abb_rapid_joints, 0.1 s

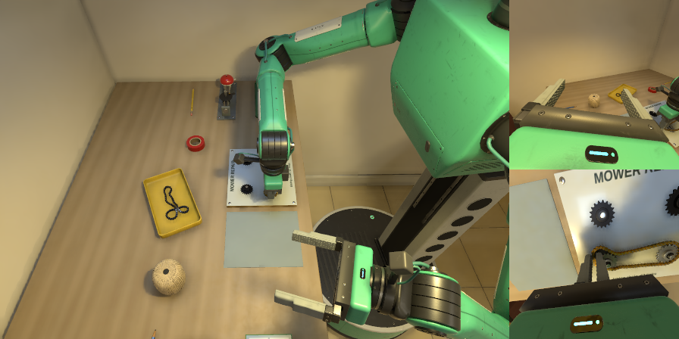R joints 61 25 -88 108 -118 89 89, 459 -37 29, 0 0 -100, -10 -100 0, 9. L joints -10 25 21 143 -123 50 -25, 489 298 311, 90 -42 -7, -43 -88 -20, 110. Torso joints 678. Camera 571 488 803, -8 -62 -78, -99 13 -1
T_ROB_R: MoveAbsJ [61.0,25.1,-87.9,108.3,-118.3,88.6,88.8], vmax, fine, tool0;
T_ROB_R: g_MoveTo 9.0;
T_ROB_L: MoveAbsJ [-10.1,24.8,21.0,142.6,-122.8,50.0,-24.9], vmax, fine, tool0;
T_ROB_L: g_MoveTo 110.0;
Set_torso [677.6];

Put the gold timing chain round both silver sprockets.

T_ROB_R: MoveAbsJ [60.3,25.0,-88.3,110.2,-119.2,89.2,90.7], vmax, fine, tool0;
T_ROB_R: g_MoveTo 9.5;
